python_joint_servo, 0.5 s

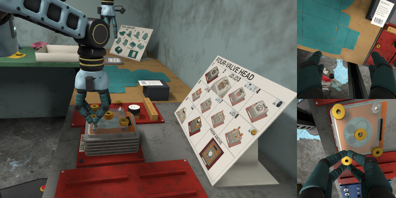R joints 45 113 -63 133 -89 68 -131, 292 -411 935, 0 0 -100, 91 -42 0, 0, tips 19 -6 131, 19 8 131, -19 7 131, -19 -6 131. L joints 104 32 -90 83 -79 99 -38, 518 134 1090, 0 0 -100, 0 -100 0, 112, tips 19 66 131, 19 -66 131, -19 -66 131, -19 66 131. Torso joints 712. Base. Camera 155 -934 1213, 47 80 -38, 87 -48 7
right.servo_j([0.788, 1.972, -1.093, 2.327, -1.545, 1.190, -2.286])
right.gripper.move(0.000)
right.move_thumb(0.019, -0.006, 0.131)
right.move_index(0.019, 0.008, 0.131)
right.move_middle(-0.019, 0.007, 0.131)
right.move_ring(-0.019, -0.006, 0.131)
left.servo_j([1.812, 0.552, -1.567, 1.452, -1.381, 1.724, -0.655])
left.gripper.move(0.112)
left.move_thumb(0.019, 0.066, 0.131)
left.move_index(0.019, -0.066, 0.131)
left.move_middle(-0.019, -0.066, 0.131)
left.move_ring(-0.019, 0.066, 0.131)
torso.move(0.712)
base.move(0.000, 0.000, 0.000)

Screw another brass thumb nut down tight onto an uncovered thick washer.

right.servo_j([0.762, 1.962, -1.111, 2.325, -1.572, 1.150, -2.687])
right.move_thumb(0.018, -0.003, 0.130)
right.move_index(0.019, 0.003, 0.129)
right.move_middle(-0.019, 0.002, 0.129)
right.move_ring(-0.019, -0.002, 0.129)
